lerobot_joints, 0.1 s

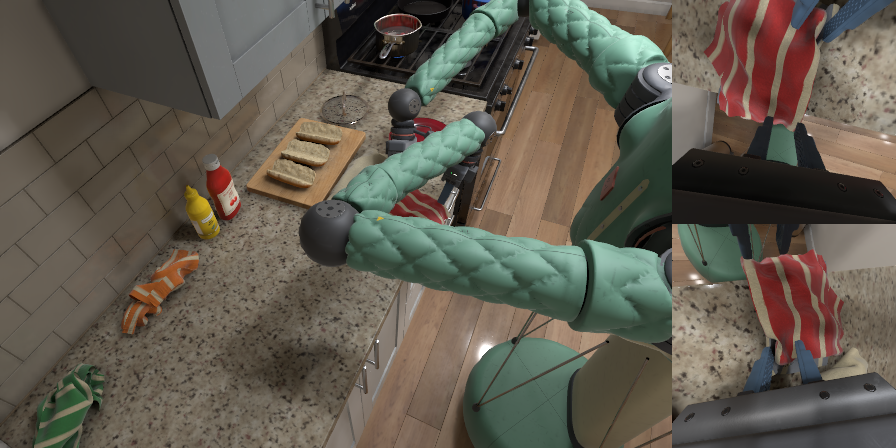R joints 95 61 -110 124 -73 54 58, 599 -185 489, -12 50 -86, 13 87 49, 31. L joints 90 5 -101 122 77 -98 108, 474 -159 492, 23 21 -95, -14 -96 -24, 31. Torso joints 717. Base. Camera 411 681 1366, 28 -58 -76, -94 -33 -8
{"right_j1.pos": 95.1, "right_j2.pos": 61.1, "right_j3.pos": -110.1, "right_j4.pos": 123.8, "right_j5.pos": -73.1, "right_j6.pos": 53.6, "right_j7.pos": 58.2, "right_grip.pos": 28, "left_j1.pos": 89.6, "left_j2.pos": 5.1, "left_j3.pos": -101.1, "left_j4.pos": 122.3, "left_j5.pos": 77.1, "left_j6.pos": -97.9, "left_j7.pos": 108.1, "left_grip.pos": 28, "t1.pos": 716.8, "forward.pos": 0.0, "left.pos": 0.0, "turn_left.pos": 0.0}

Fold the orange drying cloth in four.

{"right_j1.pos": 96.7, "right_j2.pos": 63.2, "right_j3.pos": -109.0, "right_j4.pos": 124.5, "right_j5.pos": -71.2, "right_j6.pos": 56.0, "right_j7.pos": 57.2, "right_grip.pos": 28, "left_j1.pos": 91.4, "left_j2.pos": 4.3, "left_j3.pos": -99.4, "left_j4.pos": 122.1, "left_j5.pos": 79.8, "left_j6.pos": -98.5, "left_j7.pos": 108.3, "left_grip.pos": 64, "t1.pos": 715.9, "forward.pos": 0.0, "left.pos": 0.0, "turn_left.pos": 0.0}
